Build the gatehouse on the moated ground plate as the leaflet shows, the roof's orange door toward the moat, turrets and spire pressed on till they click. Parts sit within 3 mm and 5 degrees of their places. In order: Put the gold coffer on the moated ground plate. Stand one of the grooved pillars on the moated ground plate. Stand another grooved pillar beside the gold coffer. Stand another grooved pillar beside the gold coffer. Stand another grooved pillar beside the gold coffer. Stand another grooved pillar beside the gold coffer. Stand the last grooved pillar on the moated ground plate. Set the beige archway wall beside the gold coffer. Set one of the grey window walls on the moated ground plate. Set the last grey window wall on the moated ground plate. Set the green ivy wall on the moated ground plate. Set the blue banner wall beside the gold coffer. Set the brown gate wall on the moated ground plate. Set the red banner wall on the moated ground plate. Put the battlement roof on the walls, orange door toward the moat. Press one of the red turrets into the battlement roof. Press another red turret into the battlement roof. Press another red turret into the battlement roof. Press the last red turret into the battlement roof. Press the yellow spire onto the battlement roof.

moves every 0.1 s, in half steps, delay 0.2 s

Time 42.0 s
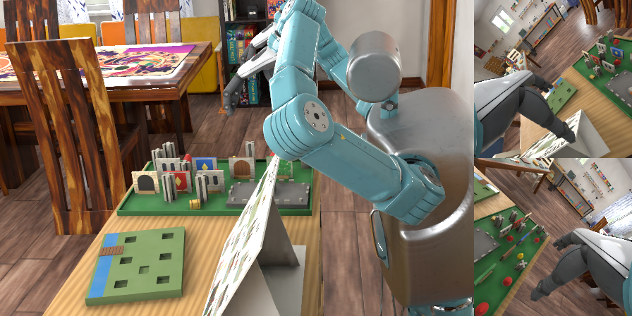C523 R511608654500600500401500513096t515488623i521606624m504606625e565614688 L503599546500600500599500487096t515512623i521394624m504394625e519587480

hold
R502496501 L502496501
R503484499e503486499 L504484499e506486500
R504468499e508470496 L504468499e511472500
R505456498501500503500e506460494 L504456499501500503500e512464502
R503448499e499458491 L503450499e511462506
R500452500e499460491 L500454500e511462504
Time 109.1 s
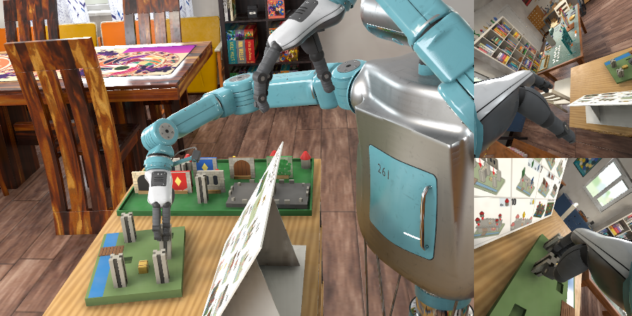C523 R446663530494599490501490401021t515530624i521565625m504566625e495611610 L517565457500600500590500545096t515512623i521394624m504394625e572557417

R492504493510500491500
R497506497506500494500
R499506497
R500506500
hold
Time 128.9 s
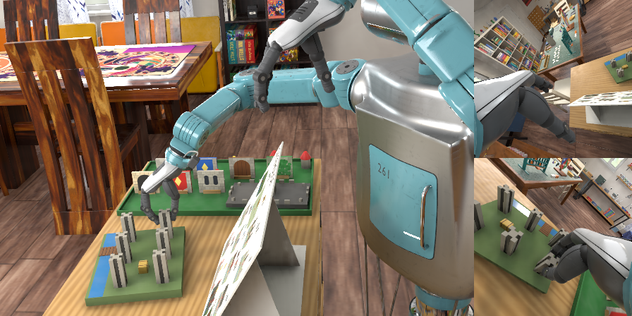C523 R443665551509599489400509498021t515528624i521563625m504565625e501610620 L517565457500600500590500545096t515512623i521394624m504394625e572557417

Rt500507499i500495499m500497499
R500502500t500502500i500499500m500499500
R500500500t500499500i500501500m500501500
Rt500499500i500501500m500502500
R500496500t500498500i500502500m500502500
R500480500t500498500i500503500m500503500
R496460505500504500500t500494500i500508500m500506500
R481444523502514501500m500506500
R463442542503528499500
R453458560504542499500i500502500e493482495
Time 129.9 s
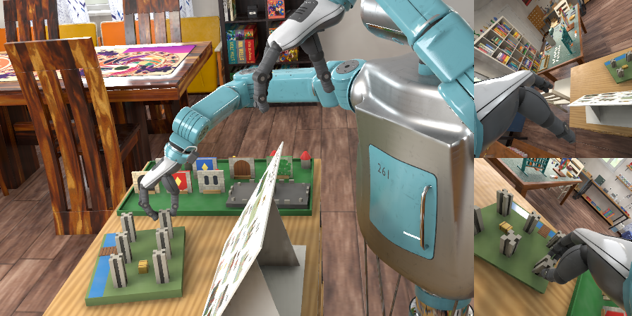C523 R443661551509599489400509499030t515524624i521568626m504569625e501609620 L517565457500600500590500545096t515512623i521394624m504394625e572557417

R449480569504552499500
R453492572506558500500
R460498569507558498500
R465500566506558500500
R469502568506558500500
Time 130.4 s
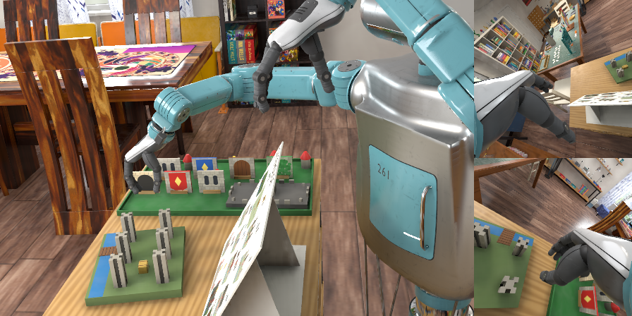C523 R431651567505599490408509538038t515520624i521574626m504573625e499606618 L517565457500600500590500545096t515512623i521394624m504394625e572557417

R474500567506556500500
R477500568506556500500
R481500570506558500500
R484500573507558498500e482494472
R488500574507556498500e484492473
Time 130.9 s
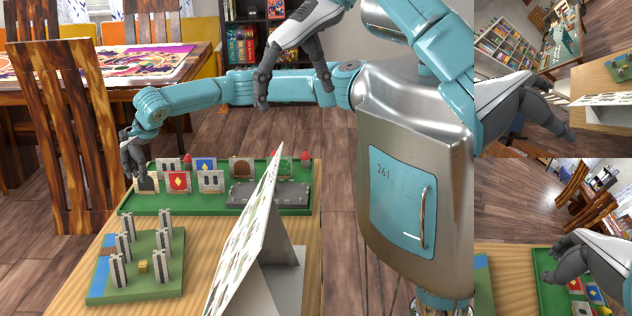C523 R423651585501600493441507580038t515520624i521574626m504573625e496607613 L517565457500600500590500545096t515512623i521394624m504394625e572557417

R491500578506556500500e484494473
R495504583506556500500
R500506583504552499500
R504512576504540499500
R505520563504528499500
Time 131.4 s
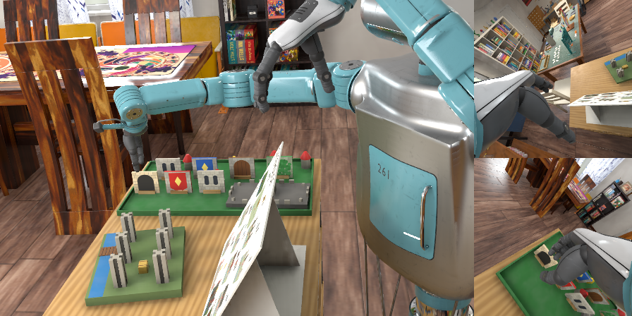C523 R419652607500600497491503600038t515520624i521574626m504573625e492605605 L517565457500600500590500545096t515512623i521394624m504394625e572557417

R503528539
R502528513502504501500
R499518502
hold
R500504500
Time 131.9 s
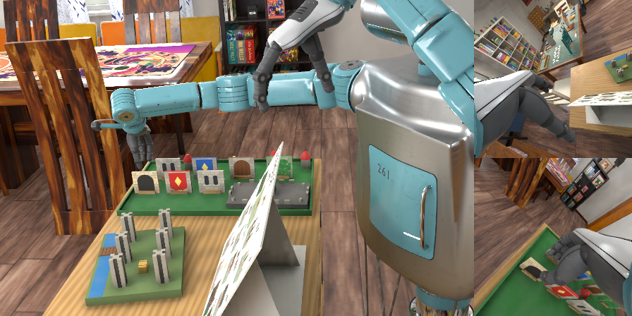C523 R420657620500600500513500599038t515520624i521574626m504573625e490607601 L517565457500600500590500545096t515512623i521394624m504394625e572557417

R500506500
hold
R500502500
hold
hold
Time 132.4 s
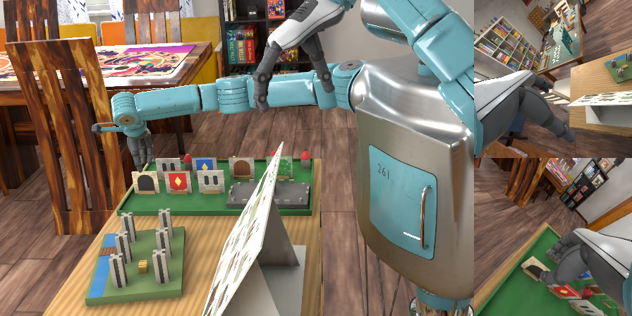C523 R420659620500600500513500599038t515520624i521574626m504573625e490608601 L517565457500600500590500545096t515512623i521394624m504394625e572557417

hold
R503520499t501504500i500496500m501496500
R507538498t501505500i500494500m501495500
R504542499t500505500i500494500m500495500
R502536501t500504500i500494500m500495500
R500524500t500504500i500494500m500495500
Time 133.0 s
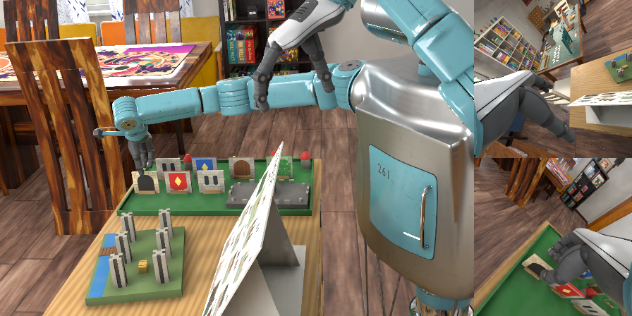C523 R421663620500600500513500599032t515523624i521570626m504570625e490610602 L517565457500600500590500545096t515512623i521394624m504394625e572557417

Rt500504500i500494500m500495500
Rt500504500i500494500m500495500
Rt500504500i500494500m500495500
Rt500504500i500494500m500494500
Rt500504500i500493500m500494500
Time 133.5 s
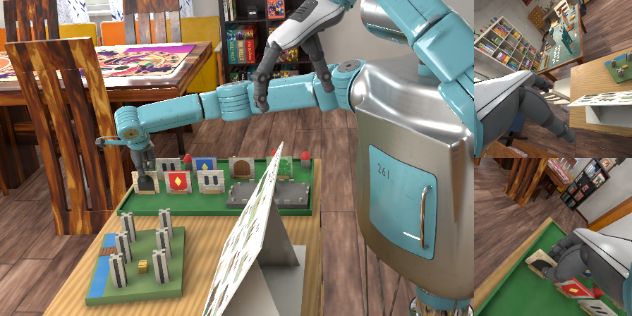C523 R421668620500600500513500599018t515529624i521561626m504563626e490612601 L517565457500600500590500545096t515512623i521394624m504394625e572557417

Rt500504500i500493500m500494500
Rt500504500m500494499
Rt500501500m500497500
Rt500505498i499495498m500499499
Rt501510497i499492497m500499499
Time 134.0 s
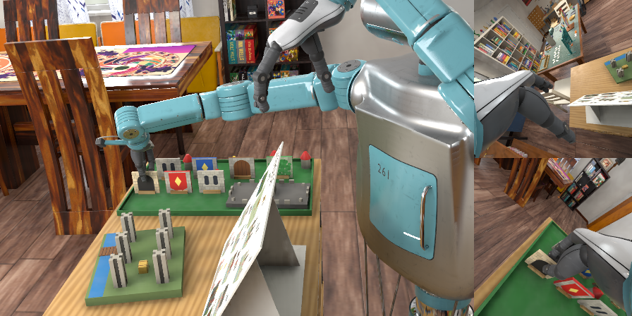C523 R421668620500600500513500599005t515534625i522553626m504554626e490612601 L517565457500600500590500545096t515512623i521394624m504394625e572557417

Rt501513496i499491496m500498498
R501498498
R501480498t501513496i499491496m500497498
R499458497500496500500t501512496
R495438492499482502500m500497499
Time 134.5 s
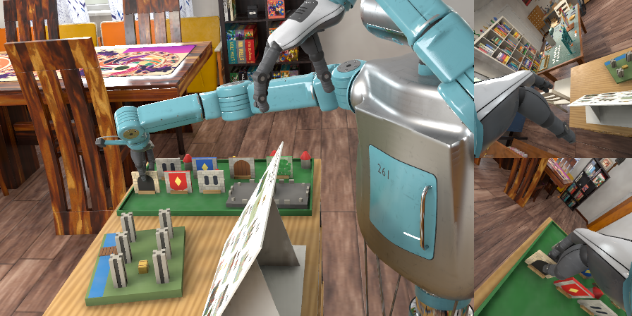C523 R421668620500600500513500599003t515535624i522552626m504553625e490612601 L517565457500600500590500545096t515512623i521394624m504394625e572557417

R491428484499464502500
R487432472501452503500e522468546
R480440461501446504500e519474537
R479452452501442504500e515484529
R478462449501442504500
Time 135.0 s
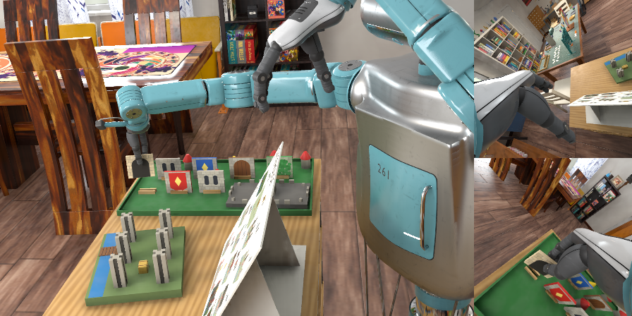C523 R419652616498600500490500599003t515535624i522552626m504554625e494606609 L517565457500600500590500545096t515512623i521394624m504394625e572557417

R479472448499442504500
R479476446498444506500
R482480444498444506500
R486484446501442504500
R487488447501442504500
